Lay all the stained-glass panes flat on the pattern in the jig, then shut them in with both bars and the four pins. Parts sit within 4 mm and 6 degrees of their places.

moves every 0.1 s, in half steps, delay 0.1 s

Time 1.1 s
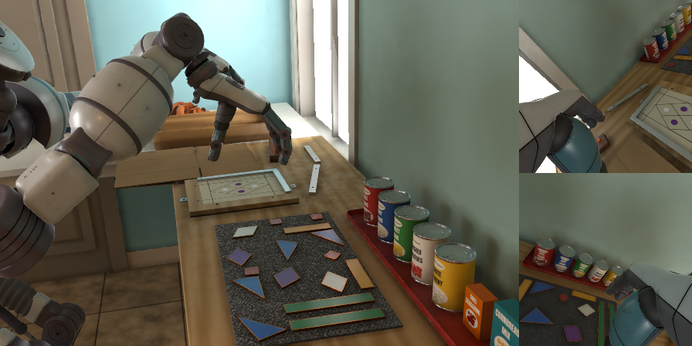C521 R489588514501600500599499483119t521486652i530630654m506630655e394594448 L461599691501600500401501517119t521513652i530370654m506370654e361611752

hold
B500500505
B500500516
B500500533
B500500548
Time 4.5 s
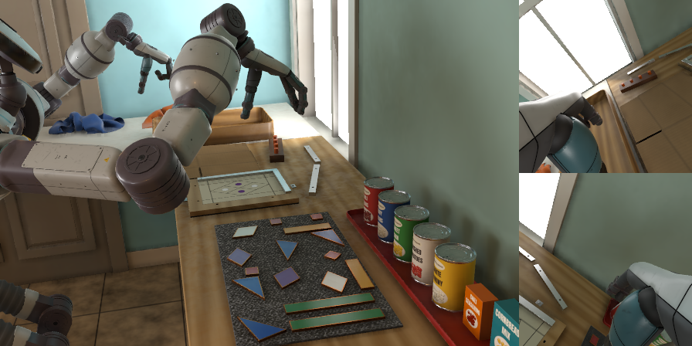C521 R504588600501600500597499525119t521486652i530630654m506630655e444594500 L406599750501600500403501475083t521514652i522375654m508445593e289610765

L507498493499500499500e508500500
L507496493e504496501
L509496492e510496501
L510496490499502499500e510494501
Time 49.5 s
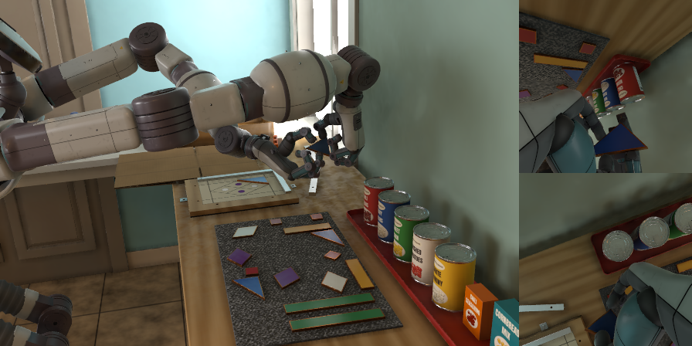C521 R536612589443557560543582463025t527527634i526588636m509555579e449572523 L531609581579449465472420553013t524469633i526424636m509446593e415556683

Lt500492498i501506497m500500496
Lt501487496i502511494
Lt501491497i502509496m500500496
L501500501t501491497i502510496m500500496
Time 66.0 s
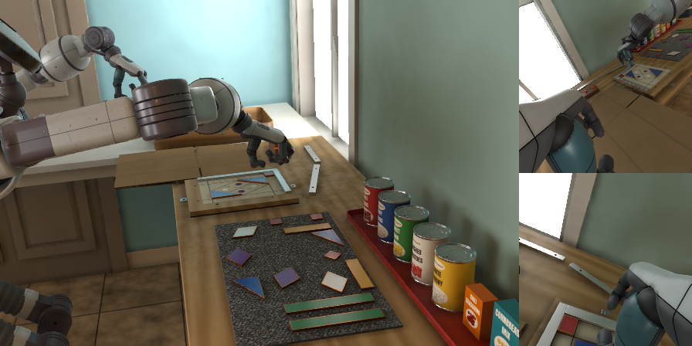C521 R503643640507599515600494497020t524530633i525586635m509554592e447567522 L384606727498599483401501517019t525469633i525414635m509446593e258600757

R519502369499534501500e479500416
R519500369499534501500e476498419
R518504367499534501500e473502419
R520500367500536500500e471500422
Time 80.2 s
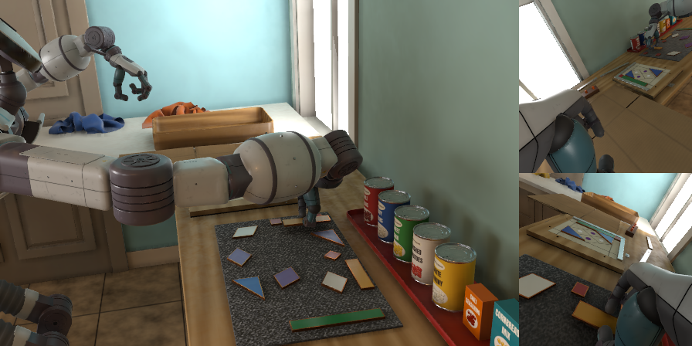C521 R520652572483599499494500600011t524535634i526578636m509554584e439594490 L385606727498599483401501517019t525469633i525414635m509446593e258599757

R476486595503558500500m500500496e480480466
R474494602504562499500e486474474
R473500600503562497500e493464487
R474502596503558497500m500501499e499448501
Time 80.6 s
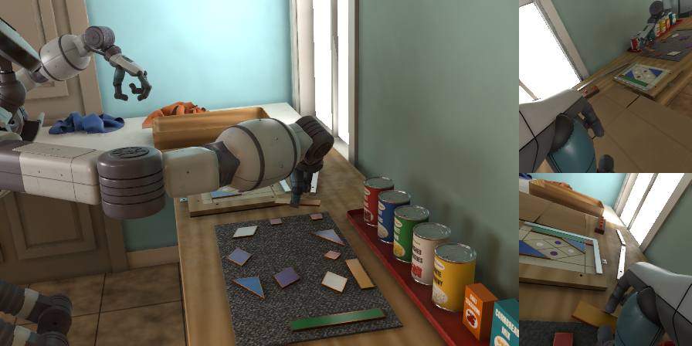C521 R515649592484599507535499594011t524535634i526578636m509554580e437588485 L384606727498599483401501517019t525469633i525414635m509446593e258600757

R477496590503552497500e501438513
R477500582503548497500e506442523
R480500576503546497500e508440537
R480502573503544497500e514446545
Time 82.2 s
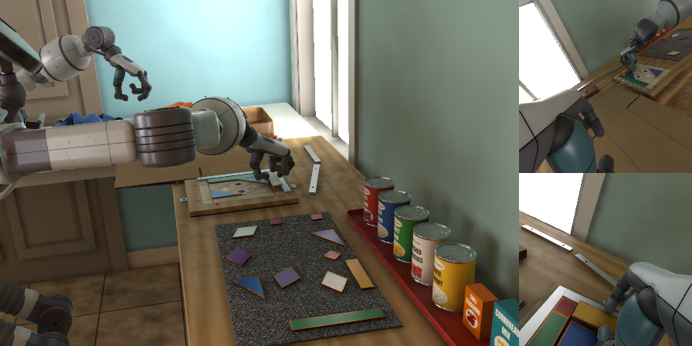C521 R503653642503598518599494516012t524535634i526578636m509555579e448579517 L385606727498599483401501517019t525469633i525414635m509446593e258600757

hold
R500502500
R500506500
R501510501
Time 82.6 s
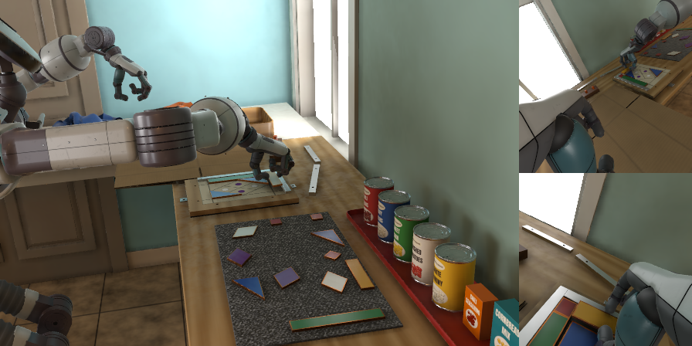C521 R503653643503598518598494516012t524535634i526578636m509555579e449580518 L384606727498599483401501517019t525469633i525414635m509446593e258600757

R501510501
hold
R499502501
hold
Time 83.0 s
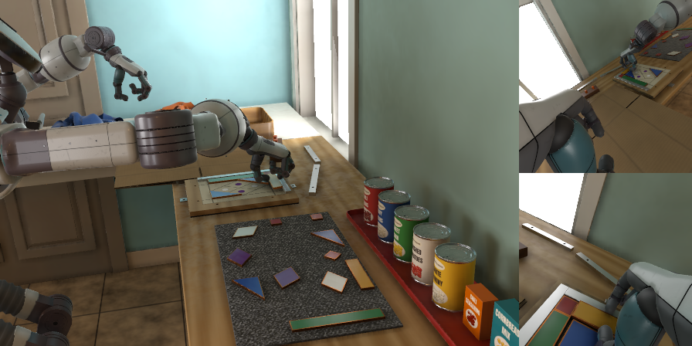C521 R503655643503598518598494516012t524535634i526578636m509555579e449581518 L384606727498599483401501517019t525469633i525414635m509446593e258600757

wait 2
R500502500t501508497i501493497
Rt500501500i500499500
Rt500499500i500501500
hold
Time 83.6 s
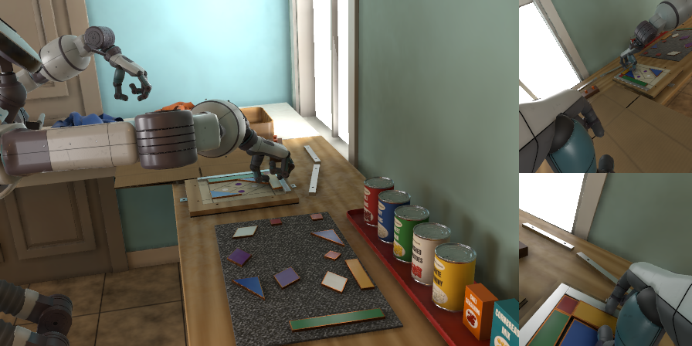C521 R503655643503598518598494516012t524535634i526578636m509555579e449581518 L384606727498599483401501517019t525469633i525414635m509446593e258600757

Rt500498500i500502500
Rt500496500i499505500m500499505
R501494499t500493501i499508500m500498509
R501484496500502500500t500491500i499510499m500498509e497486494
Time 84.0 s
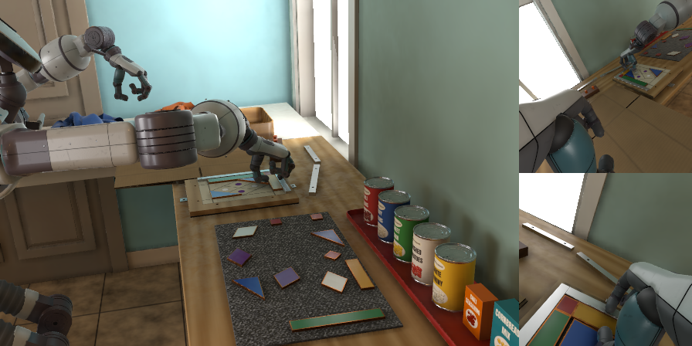C521 R503655643503598518598494516016t524532634i526582636m509555581e449581518 L384606727498599483401501517019t525469633i525414635m509446593e258600757

R503470486t500492501i499510499m500500508e494480486
R504464467500504500500t500496499m500501505e490476473
R513472434501508501500m500501504e483484446
R520488404500512503500e476492425
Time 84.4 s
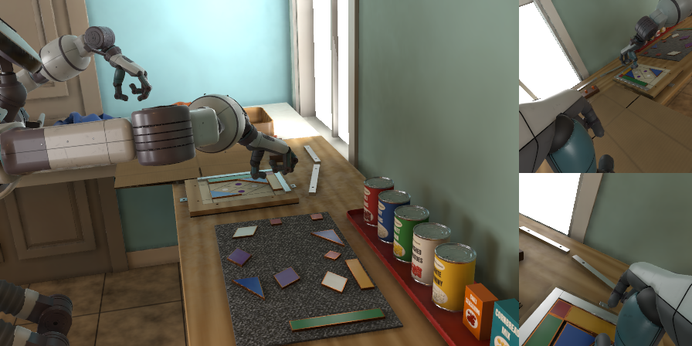C521 R504649638503598518599494514029t524523634i525592635m509554591e447576512 L384606727498598483401501517019t525469633i525414635m509446593e258600757

R525500383500512503500e471500414
R526498378499514501500e466502412
R525502377499514501500e462506411
R526498378499514501500e461506418
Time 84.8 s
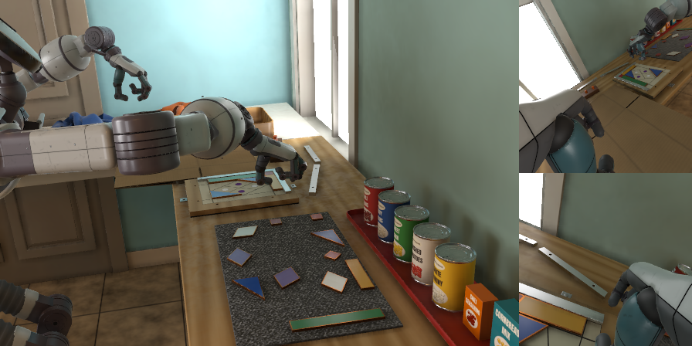C521 R509648614504598518600495504030t524524633i525593635m509554593e440577493 L385606727498599483401501517019t525469633i525414635m509446593e258600757

R526502376499514501500e458504421
R526500376501514501500e455506423 L500500500
R526500376501514501500e454504428
R525500377499514501500
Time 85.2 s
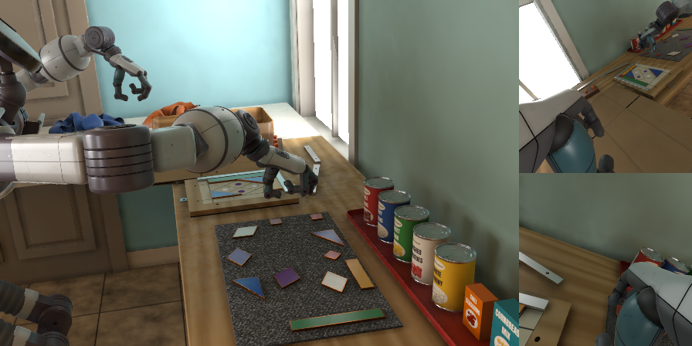C521 R515648588505598518600496494030t524524633i525593635m509554593e430578476 L384606727498598483401501517019t525469633i525414635m509446593e258600757

R525500377499514501500
R525502377499514501500e452508438
R526500376499514501500e451506445
R525498377499514501500e454506447
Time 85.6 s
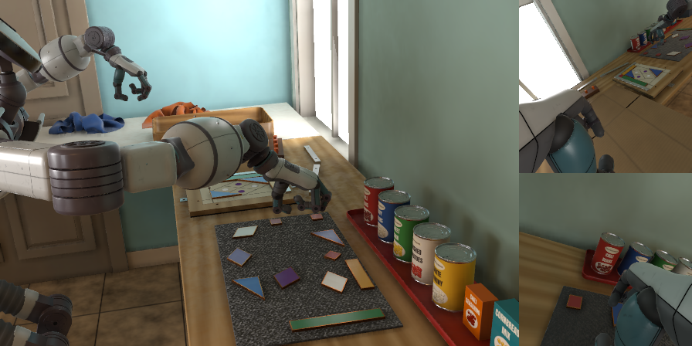C521 R520648562505598517599497484030t524524633i525593635m509554593e419580463 L384606727498599483401501517019t525469633i525414635m509446593e258600757

R525500377500516500500e454510453
R525502377500516500500e456510456
R526500376499514501500e458508460
R526500376499514501500e461510466
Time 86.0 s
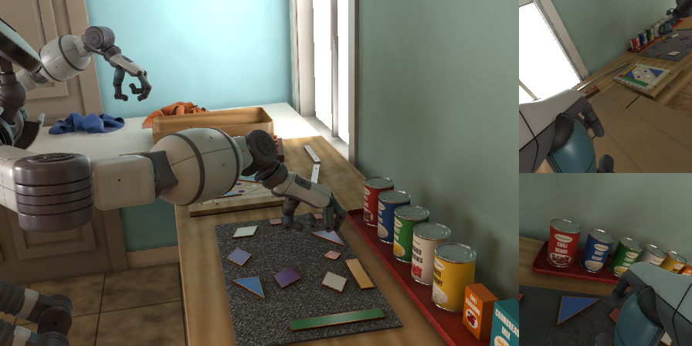C521 R525648535507598517596498473030t524524633i525593635m509554593e410582454 L384606727498599483401501517019t525469633i525414635m509446593e258600757

R525506380500514500500e465510470
R523518387500514500500e470512476
R519534411500510500500e483512486
R512546438500508500500
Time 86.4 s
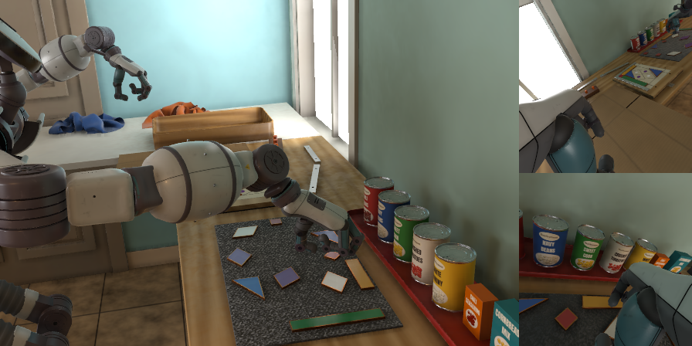C521 R530651511507598516593499464030t524524633i525593635m509554593e404585449 L384606727498599483401501517019t525469633i525414635m509446593e258600757

R506538469
R501524490
R501510501
hold
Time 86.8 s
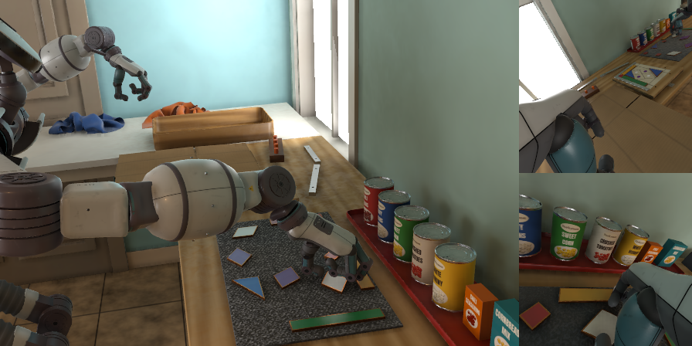C521 R531658505508598516592499462030t524524633i525593635m509554593e403587448 L384606727498599483401501517019t525469633i525414635m509446593e258600757

hold
hold
R499506501
R497510500
hold
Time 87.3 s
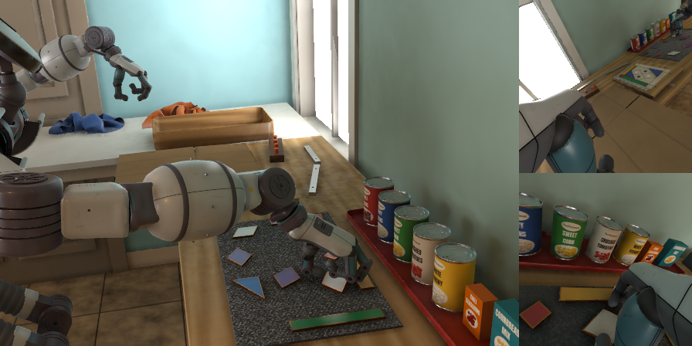C521 R531659505508598516592499462030t524524633i525593635m509554593e403587448 L384606727498599483401501517019t525469633i525414635m509446593e258600757

R500504500
hold
hold
Rt500502500i500498500
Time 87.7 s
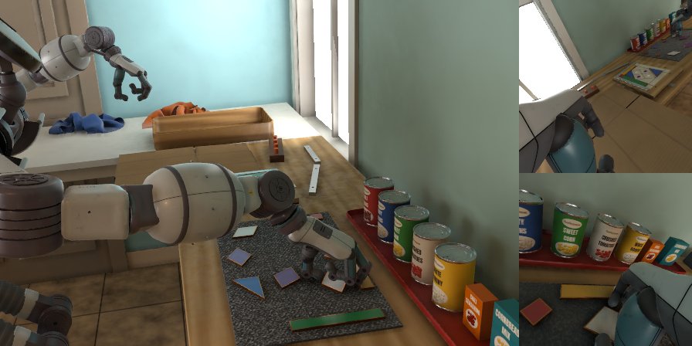C521 R531660505508598516592499462029t524524633i525593635m509554593e403587448 L384606727498599483401501517019t525469633i525414635m509446593e258600757

Rt500505500i501495501
hold
Rt500504500i501495500
Rt500501499i500498499
Rt500506498i500494498m500500498
Rt501510497i501490496m500499496
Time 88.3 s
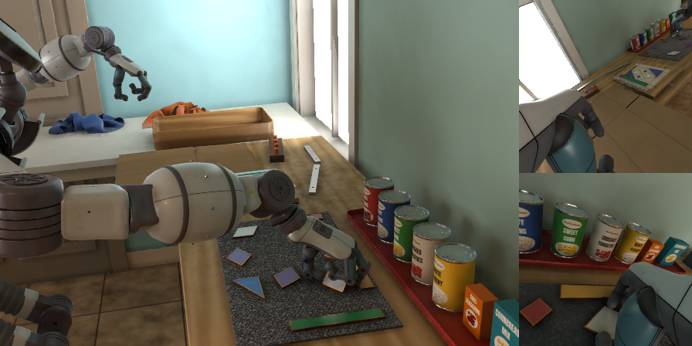C521 R531659505508598516592499462025t524526634i525589635m509554593e403587448 L384606727498599483401501517019t525469633i525414635m509446593e258600757

Rt501512497i502488496
R500498500t501513496m500500496
R500492500i502487496m500500496
R500484503500498500500m500500496
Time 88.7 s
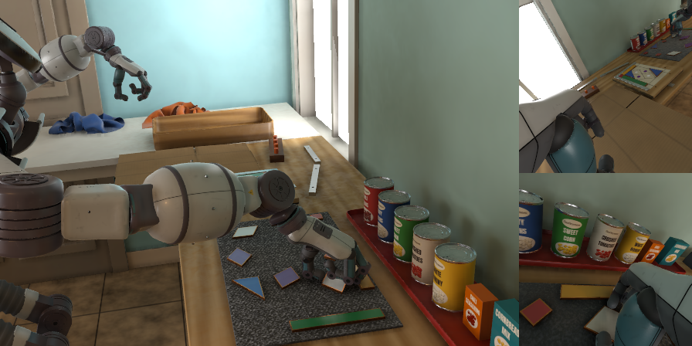C521 R531659505508598516592499462025t524526634i525589635m509554588e403587448 L384606727498599483401501517019t525469633i525414635m509446593e258600757

R497466511500496500500m500500496
R490450527500490500500
R480452556499480499500m500500496
R471466588499472499500e507486504
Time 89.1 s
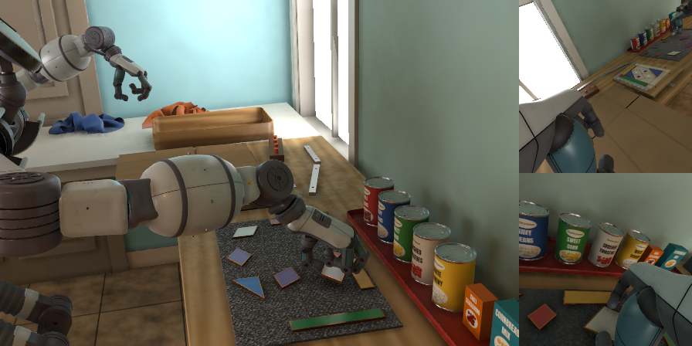C521 R530652509507598516594499467025t524526634i525589636m509554583e402586448 L384606727498599483401501517019t525469633i525414635m509446593e258600757

R464484609500464500500e514486511
R461494617500462500500m500501498e520490514
R461500620500460500500e523494517
R460500621500460500500e527494521
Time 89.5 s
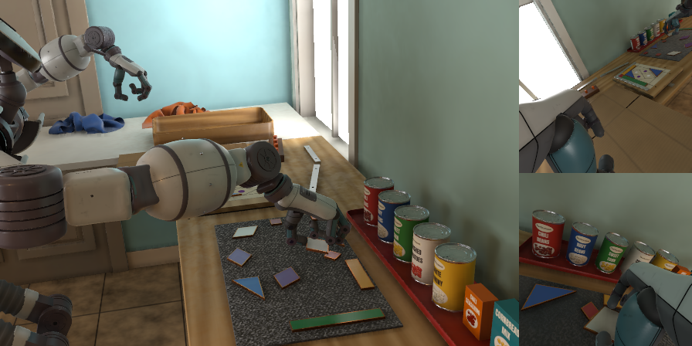C521 R522648532504599517600497492025t524526634i525589636m509554580e406583451 L384606727498599483401501517019t525469633i525414635m509446593e258600757

R460500621501460499500m500501499e530494524
R461502620501460499500e534492528
R461500620503460500500
R460500621503460500500
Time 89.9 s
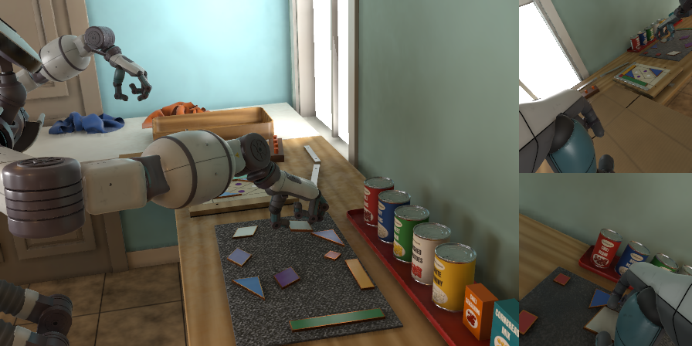C521 R514648557500599517598496521025t524526634i525589636m509555579e413582457 L384606727498599483401501517019t525469633i525414635m509446593e258600757

R460502621503460500500e544492541
R460502621503460500500e544492547
R461500620501460499500e548496554
R461498620503460500500e548494557
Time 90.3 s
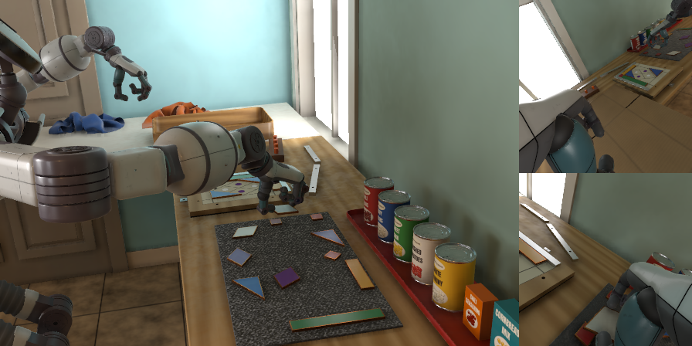C521 R505648583496599517587496548025t524526634i525589636m509555579e423581467 L384606727498599483401501517019t525469633i525414635m509446593e258600757

R461500620503460500500e551496565
R461500620503462500500e549502567
R460502621503462500500e549504572
R460502621503460500500e548504577
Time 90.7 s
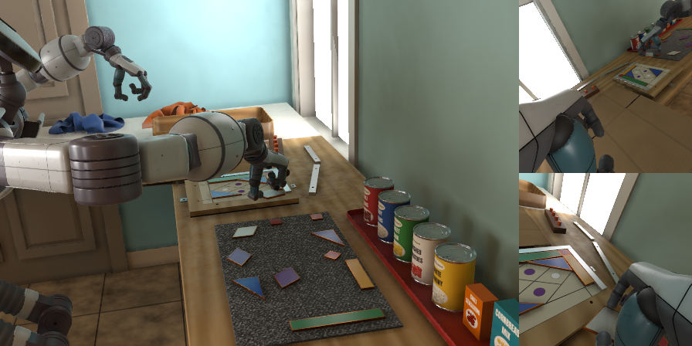C521 R496649608491598515570495571025t524526634i525589636m509555579e434580481 L384606727498599483401501517019t525469633i525414635m509446593e258600757

R461498620503462500500
R463502613503464500500
R470510589503470500500e534522568
R480518562503478500500e524518552
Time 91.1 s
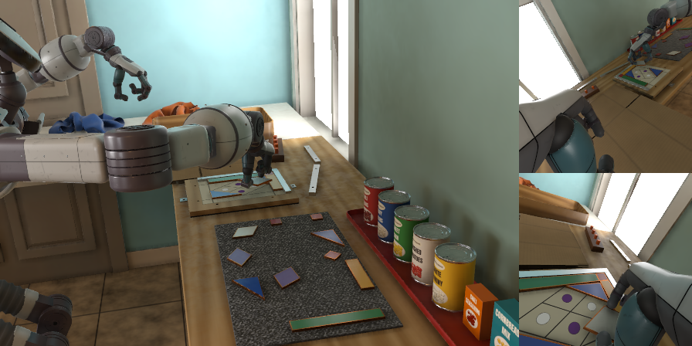C521 R488649633488598513548494588025t524526634i525589636m509555579e443583498 L384606727498599483401501517019t525469633i525414635m509446593e258600757

R490520532
R497518511
R497512500500500500500
hold
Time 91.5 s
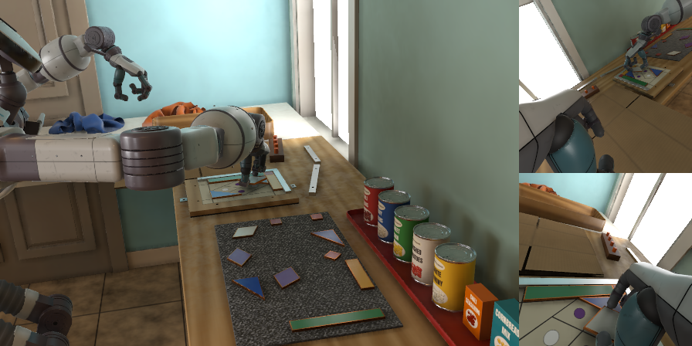C521 R486653639487598513542494591025t524526634i525589636m509555579e444585502 L384606727498599483401501517019t525469633i525414635m509446593e258600757

hold
hold
R501502499501500499500
R503506497504500499500
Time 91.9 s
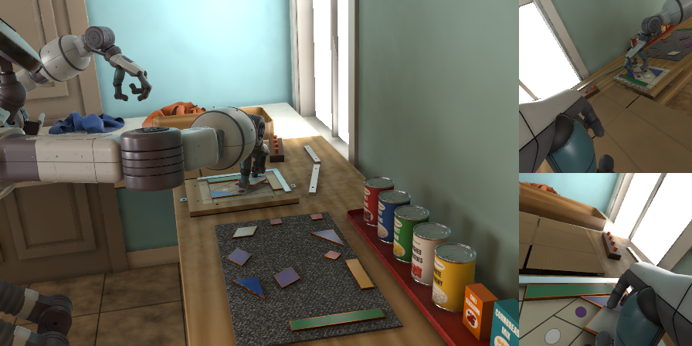C521 R486653639487598513541494591025t524526634i525589636m509555579e444586502 L384606727498599483401501517019t525469633i525414635m509446593e258600757

R503512497504500499500
R503514497504500499500
R504508501504500499500
R504502504
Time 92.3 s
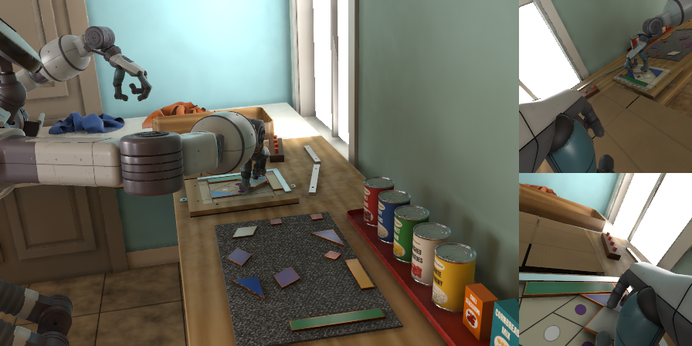C521 R486655639488598516541491591025t524526634i525589636m509555579e444588501 L384606727498599483401501517019t525469633i525414635m509446593e258600757

R504500507
R503500506
R503500503
hold
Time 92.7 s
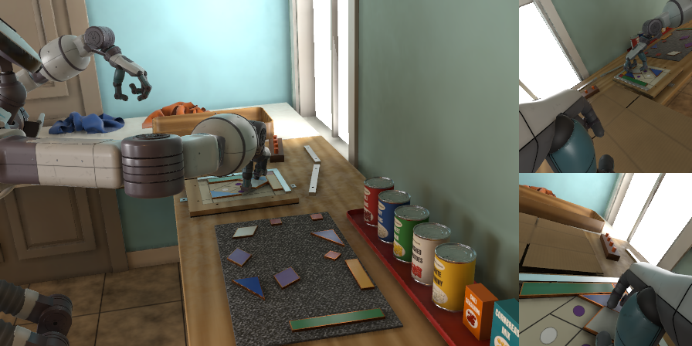C521 R487655640488598516541490591025t524526634i525589636m509555579e444588502 L384606727498599483401501517019t525469633i525414635m509446593e258600757

hold
hold
R499502501t500507499i501493498
Rt499500500i500499500
R500502500t500499500i500501500
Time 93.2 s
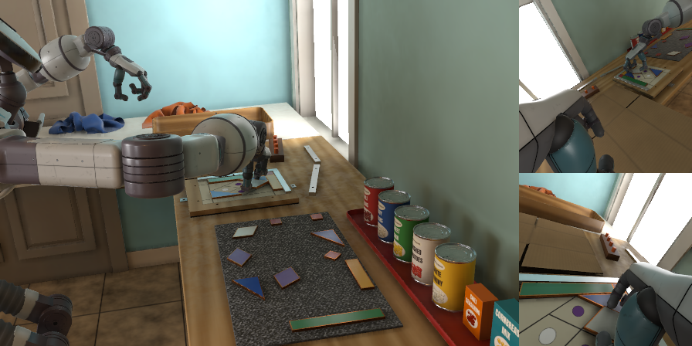C521 R487656640488598516541490591025t524526634i525589636m509555579e444589502 L384606727498599483401501517019t525469633i525414635m509446593e258600757

hold
Rt501498500i500502500
R500498500t500497500i499504499m500499505
R500492500t500498500m500498509
